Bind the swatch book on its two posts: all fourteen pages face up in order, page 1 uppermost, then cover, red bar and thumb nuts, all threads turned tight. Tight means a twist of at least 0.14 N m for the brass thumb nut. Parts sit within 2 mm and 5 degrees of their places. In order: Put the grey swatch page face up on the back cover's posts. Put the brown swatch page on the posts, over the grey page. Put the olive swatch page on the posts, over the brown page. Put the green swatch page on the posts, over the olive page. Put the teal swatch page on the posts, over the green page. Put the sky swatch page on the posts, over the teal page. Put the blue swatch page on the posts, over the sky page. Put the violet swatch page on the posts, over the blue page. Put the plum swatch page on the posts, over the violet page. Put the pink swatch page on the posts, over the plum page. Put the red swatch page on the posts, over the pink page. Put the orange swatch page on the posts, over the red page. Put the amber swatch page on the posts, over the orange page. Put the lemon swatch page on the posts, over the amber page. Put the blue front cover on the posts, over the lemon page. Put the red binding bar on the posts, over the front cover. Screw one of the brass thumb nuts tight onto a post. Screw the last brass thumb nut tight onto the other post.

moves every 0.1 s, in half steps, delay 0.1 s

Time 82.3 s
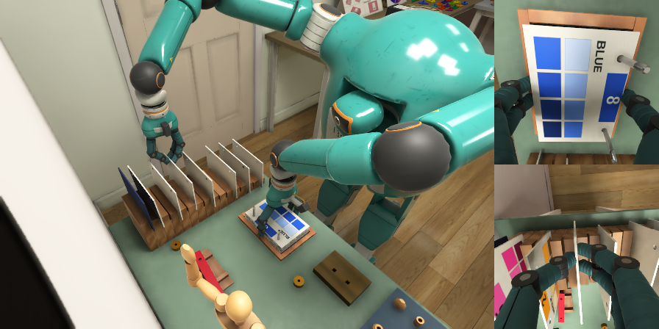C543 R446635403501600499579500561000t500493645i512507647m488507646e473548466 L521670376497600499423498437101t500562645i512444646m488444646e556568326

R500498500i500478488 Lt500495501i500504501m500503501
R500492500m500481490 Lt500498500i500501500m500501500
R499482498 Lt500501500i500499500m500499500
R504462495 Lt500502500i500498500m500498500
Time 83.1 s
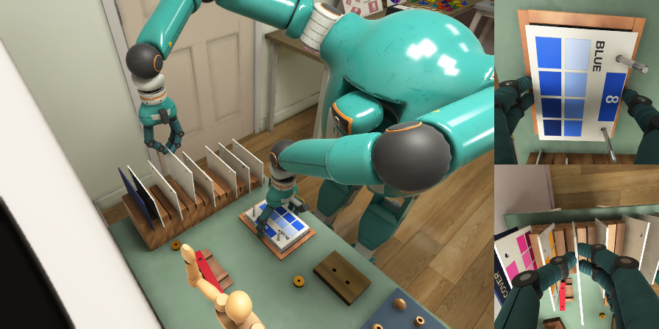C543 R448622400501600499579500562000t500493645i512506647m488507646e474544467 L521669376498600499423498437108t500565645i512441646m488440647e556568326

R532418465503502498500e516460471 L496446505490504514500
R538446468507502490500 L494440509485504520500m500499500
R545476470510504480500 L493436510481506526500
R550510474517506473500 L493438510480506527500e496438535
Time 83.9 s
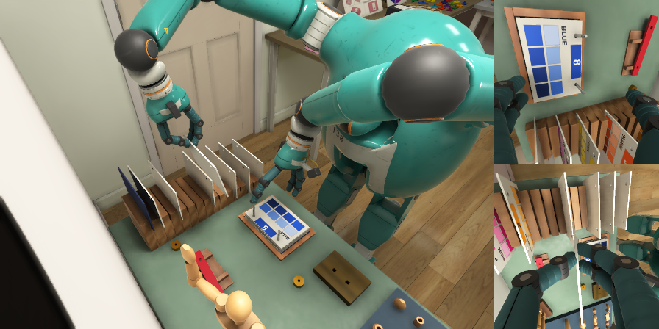C543 R467609388526596514579471554000t500493645i512506647m488507646e477541448 L517644379465591479426459447121t500570645i512432646m488432646e556545336

R556532475518508467500 L485446503480506527500e500460542
R554532476520508469500 L475456496481506528500
R551528478519508472500 L464468487481506528500
R538524485514506478500 L458480483480506527500
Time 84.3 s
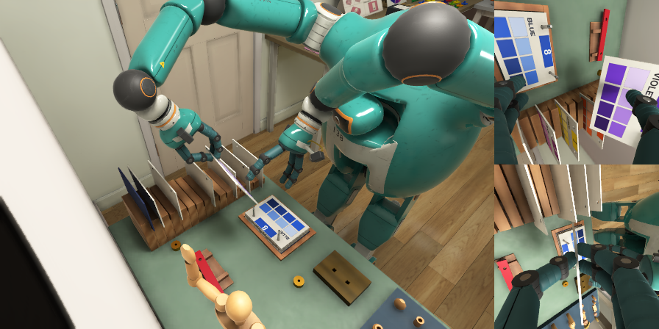C543 R480615382549583525571445543000t500493645i512506647m488507646e477550435 L513631379446578468435437458121t500570645i512432646m488432646e556536344

R523512491507504485500 L457484481481506526500
R509504496503502493500 L468490486488504518500
L479494491493502510500e495500511
R500502500 L491498494496502505500e499496508
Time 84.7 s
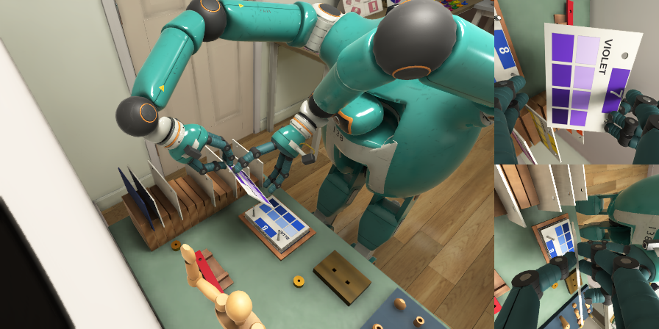C543 R486618380559575529565434537000t500493645i512506647m488507646e477556430 L503627375431562462446421469121t500570645i512432646m488432646e554537348

hold
R500498500 L500498500
hold
hold
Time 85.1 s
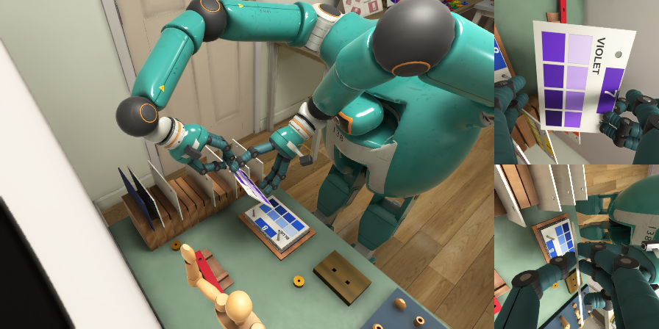C543 R486619380559575529565434537000t500493645i512506647m488507646e477556430 L503627375430560462447420471121t500570645i512432646m488432646e554537349

hold
L493506493496500498500t500494500i500506500m500505500
L487512485494502495500
L489510488i500506500m500505500
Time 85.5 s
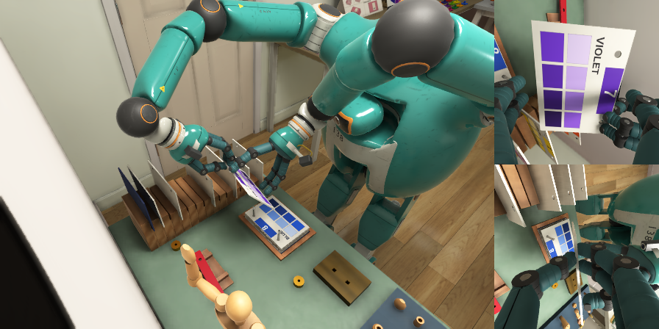C543 R486619380559575529565434537000t500493645i512506647m488507646e477556430 L502628374431561461446420472115t500567645i512435646m488435647e553538348

L497502495499500498500t500497500i500506500m500505500
L500500500i500506500m500505500
Lt500498500i500506500m500505500
Lt500497500i500506500m500505500
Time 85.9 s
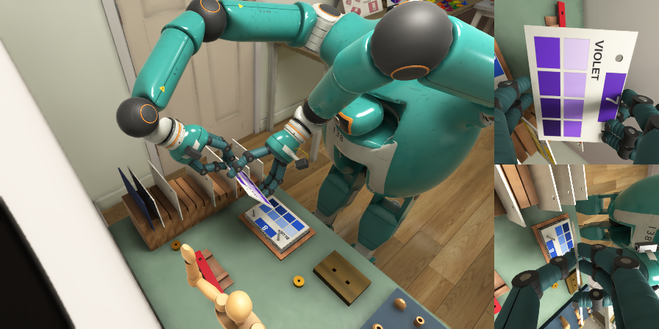C543 R486619380559575529565434537000t500493645i512506647m488507646e477556430 L501629373432561460445421473105t500563645i512441646m488440647e553538348

Li500501500m500505500
Lt500500501i500502501m500501501
R500500500 Lt500496502i500505501m500503501
Lt500494502i500506501m500504501
Li500506501
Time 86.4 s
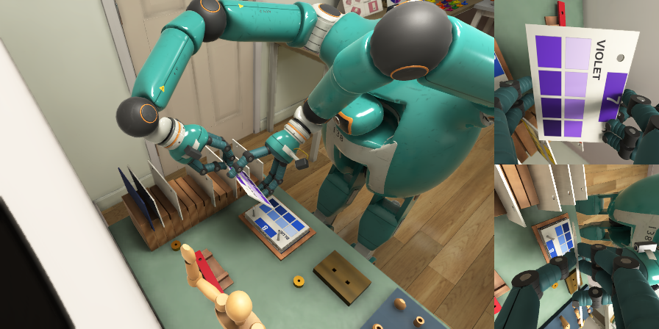C543 R486619380559575529566434537000t500493645i512507647m488507646e477556430 L501629373432561460445421473101t500562646i512443646m488443647e553538348

Rt500519489i500483492m500485492 Lm500504500
Rt500507497i500494498m500495498
Rt500499500i500501500m500501500
Rt500498500i500502500m500502500
R500500500t500497500i500503500m500503500
R493494500t500496500i500504500m500504500 L502502499
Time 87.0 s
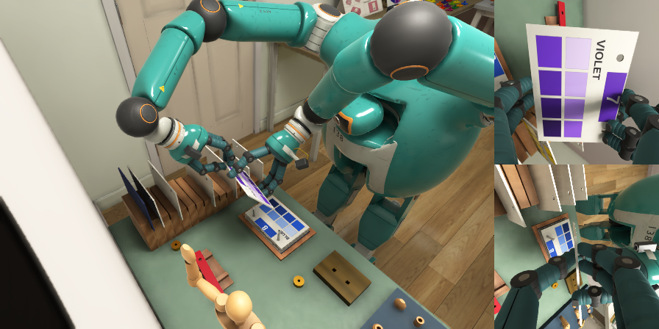C543 R486619380559575529565434537001t500491646i512508647m488509646e477556430 L501629373432561460445421473101t500562646i512444647m488443647e553538348

R487488502t500493499i500507499m500507500 L506506498500500497500
R480484514496498505500i500505499m500504500 L513512498504498492500
R478488531492498513500t500497500 L520520498511496487500
R487502554488496521500m500501500 L523524501517494478500
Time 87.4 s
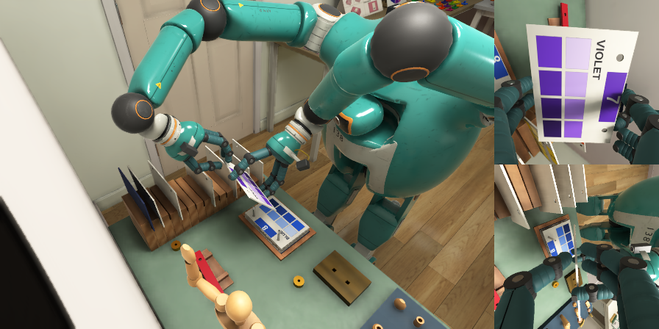C543 R483617381558576528566435538012t500485645i512514646m488514646e477555432 L502630372433563461443423472101t500562646i512444647m488443647e553538347

R497516571484494526500e488450597 L522524504520492473500e512498472
R502522582481492528500 L523524505522492472500
R504526585480492531500 L523524505522492469500
R504530585482492530500 L523526505522492469500
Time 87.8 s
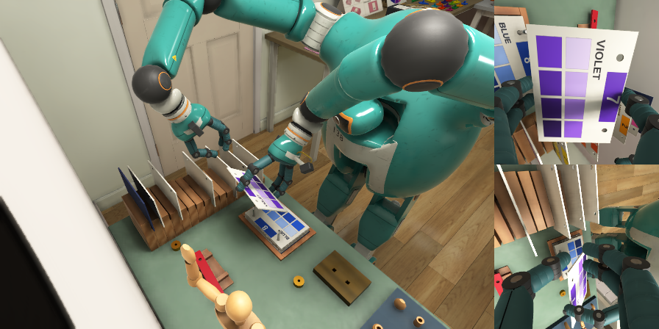C543 R481620397539590520576457548013t500484645i512515646m488515646e475543458 L508637373451581469431442457101t500562646i512444647m488443647e556539339

R503528584482492530500 L522524504522492469500
R504528585480492531500 L522524504522492469500
R506528584482492530500 L522526504521492471500e506520474
R507532576484492526500 L522526504521492471500
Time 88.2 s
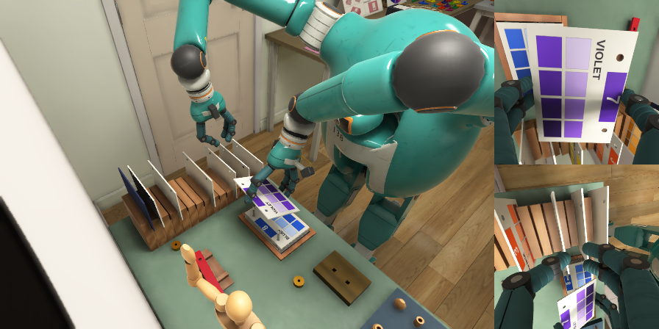C543 R482627416515599507580483557013t500484646i512515646m488515646e478542483 L514643374473594481423467445101t500562646i512444647m488443647e558544332

R504536561486494522500 L522526504521492471500
R503540539492496516500 L520528503522492472500
R501544519 L517532503518494477500
R501536504500498503500 L511538502511496485500
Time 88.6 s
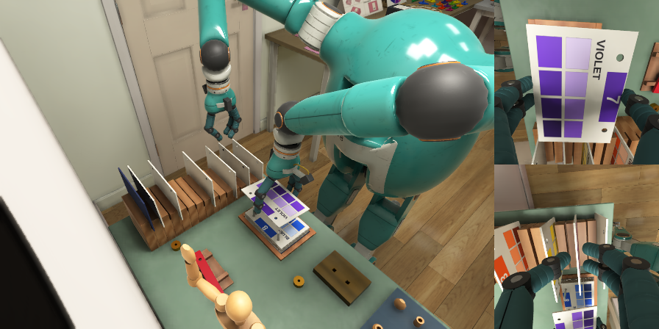C543 R482635427501600499579500561013t500484645i512515646m488515646e481546494 L519649376494600495422493437101t500562646i512444647m488443647e559552326

R500522500 L506540501506498491500
R501510502 L503532500
L503522500
hold
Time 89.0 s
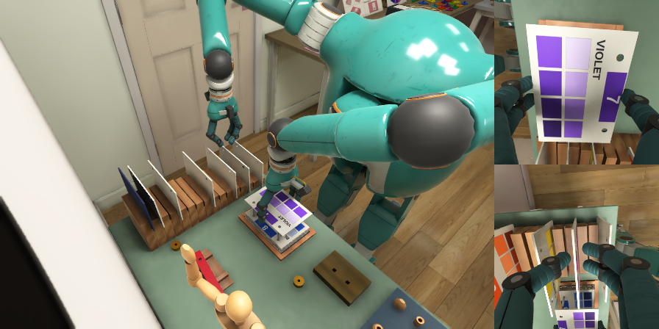C543 R482640427500600499579501561013t500484645i512515646m488515646e480546494 L520657376500600499423500436101t500562646i512444647m488443647e557558326

L499504498
hold
L500500500
R500502500
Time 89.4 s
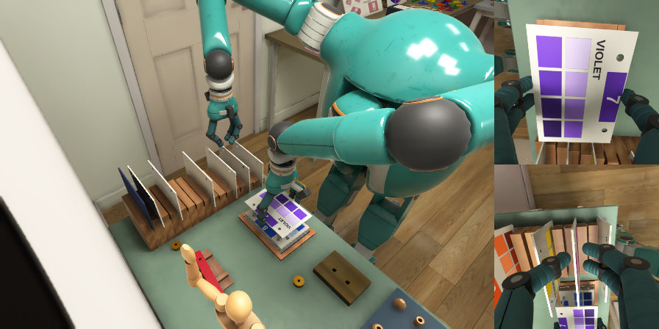C543 R482640427500600499579501561013t500484645i512515646m488515646e480546494 L520658376500600499423500436101t500562646i512444647m488443647e557558326

R498506501 L500502500498500501500
R497510500e497498492 L500506500
R499516498e495500489 L501510502497500500500
R499518498e494502487 L501510502
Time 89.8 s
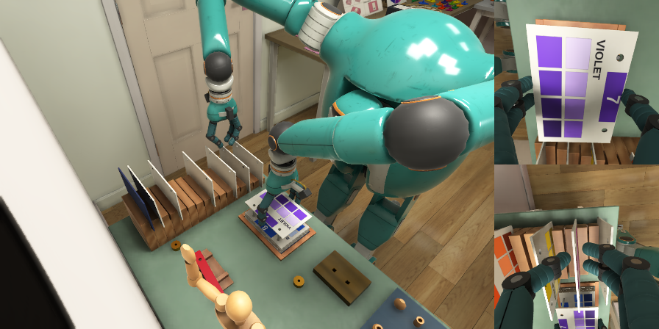C543 R482641427500600499579501561013t500484645i512515646m488515646e480546493 L520658376500600498423499436101t500562646i512444647m488443647e557558327

R501520502 L500512500498500501500
R500514500 L499510498
R503512500 L500510500
R501508502
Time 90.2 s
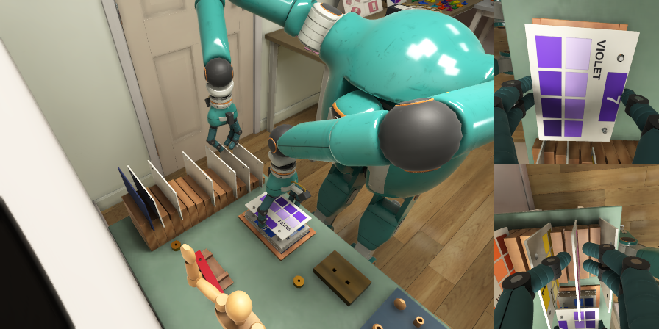C543 R482645427500600499579501561013t500484645i512515646m488515646e479547491 L521661376499600497423498436101t500562646i512444647m488443647e556560327

R501504502 L500504500
hold
hold
hold
Rt500505500i500496500m500496500 L500508500
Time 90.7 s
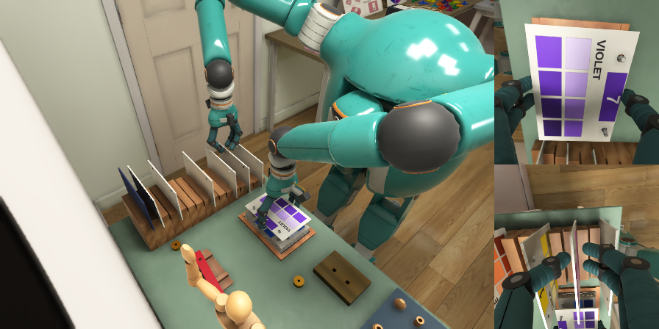C543 R482646427500600499579501561013t500484645i512515646m488515646e479548491 L521662376499600497423498436101t500562646i512444647m488443647e556561328

L498518501
Rt500505500i500496500m500496500 L500528500
Rt500505500i500495500m500496500 L500532500e491518509
Rt500505500m500496500 L500528500
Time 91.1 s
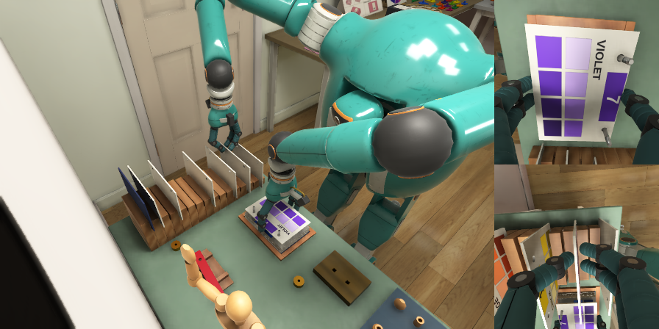C543 R482646427500600499579501561005t500489646i512511646m488511646e479548491 L521666376500600497423498436101t500562646i512444647m488443647e555563328

Rt500505500i500495500m500496500 L500518500
Rt500501500i500499500m500495500 L500508500
Rt500509495i500493497m500493497
Rt500519489i500486493m500486493
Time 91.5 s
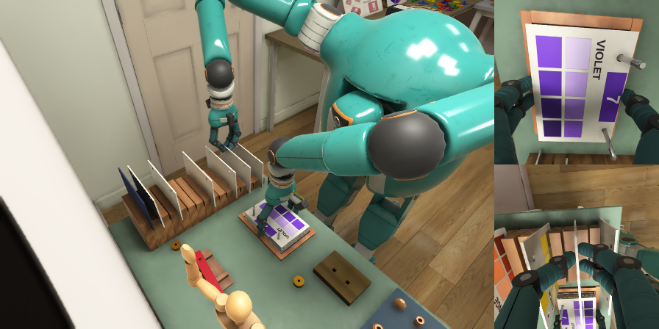C543 R482646427500600499579501561000t500491646i512509647m488509647e479548491 L520669376499600497423498436101t500562646i512444647m488443647e554565329

Rt500527483i500480489m500481489
Rt500525484 Lt500496500i500504500
R500492500m500481490 Lt500499500i500501500m500501500
R500482500 Lt500501500i500499500m500499500
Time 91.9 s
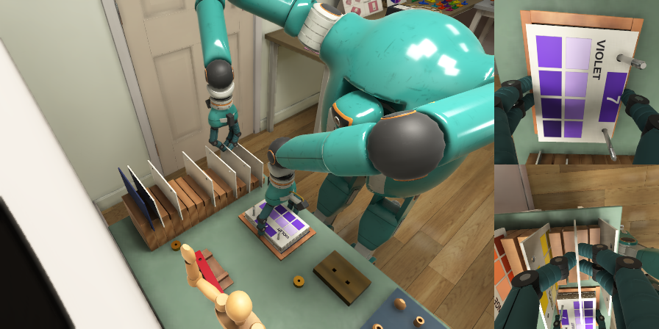C543 R482646427500600499579500561000t500494645i512507646m488508646e479548491 L520669376499600497423498436102t500562646i512444647m488443647e554565329

R499464498 Lt500502500i500498500m500498500
R497444500 Lt500503500i500497500m500496500
R495422503 Lt500504500i500495500m500495500
R495408506 Lt500506500i500490500m500491500
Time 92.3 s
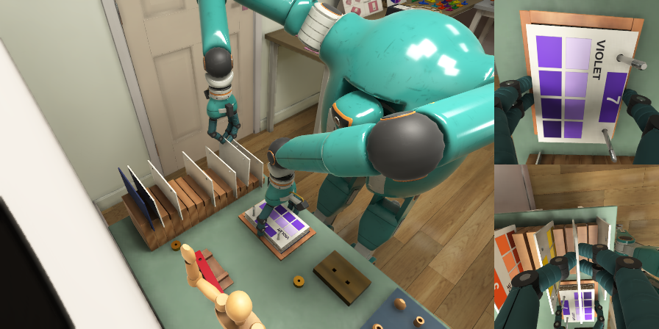C543 R482636427500600499579501561000t500494644i512507646m488508646e481546494 L520670376499600497423498436107t500565645i512441647m488441647e554566329

R495402506e526480530 Lt500504500m500492500
R492402503502502499500e521478519 L500498500t500502500
R490420490505502494500 L500488500
R490444475510504486500 L500476500498500501500
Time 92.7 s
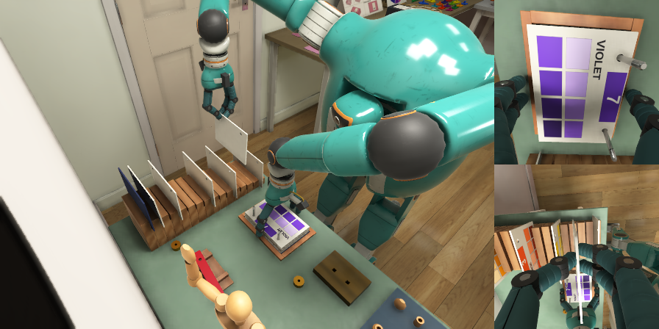C543 R481615428501600499579500561000t500494644i512507646m488508646e486542501 L520669376499600497423498436121t500570645i512432646m488432646e554566329

R489478457515506480500 L498462501496502508500
R486500439519506474500 L495448503490504514500
R484514433519506472500 L493440507485504520500
R486518432519508472500e471498380 L493438510483506527500
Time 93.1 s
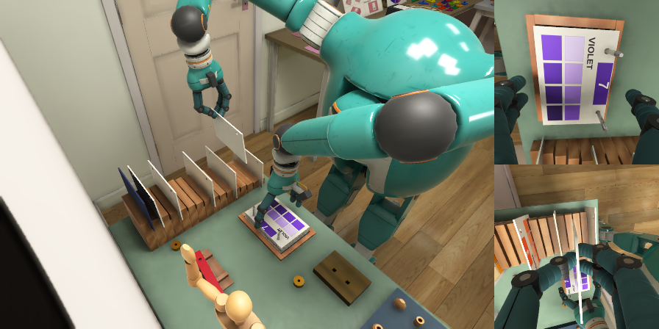C543 R478611416520597512580476556000t500494644i512507646m488508646e479537480 L519658377489599490422486439121t500570645i512432646m488432646e555555331

R486518432521508471500 L491436511481508528500
R485516430521508471500 L493436510481506528500
R483516431519508472500 L491436509481506528500e503442539
R486520432519510472500 L493440510481508528500e503448542
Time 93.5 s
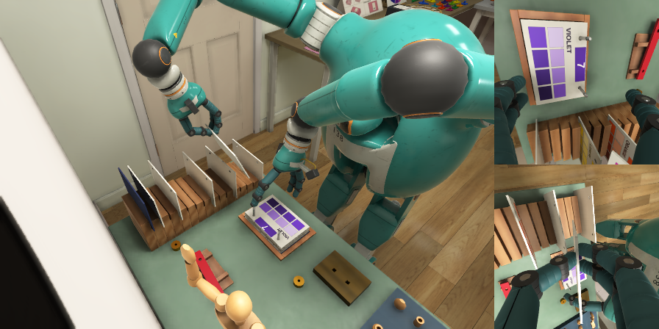C543 R476614403540589523575454547000t500494644i512507646m488508646e476540460 L517645379470593480425464445121t500570645i512432646m488432646e555545336

R498518432516508474500 L490442510481508528500e503454542
R511516433512506479500 L485446506481506528500
R532512435508504487500 L473454497479506529500
R550512442504502495500 L465468488479508529500
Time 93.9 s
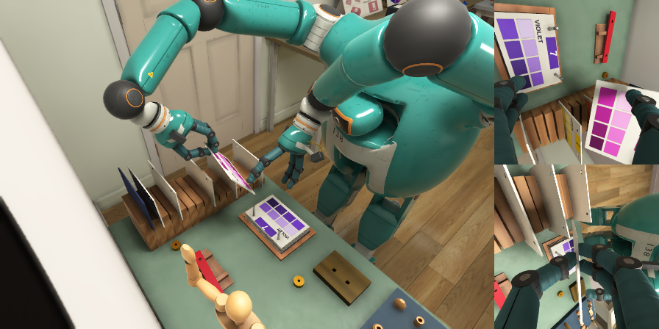C543 R477617388557576530567436537000t500494644i512507646m488508646e475552437 L514633380449580469433441456121t500570645i512432646m488432646e556535345

R548508456 L457480481481506528500
R530504474 L458486479484506526500
R514502488 L467490484488504518500e494502516
R505502497 L479496491491502511500
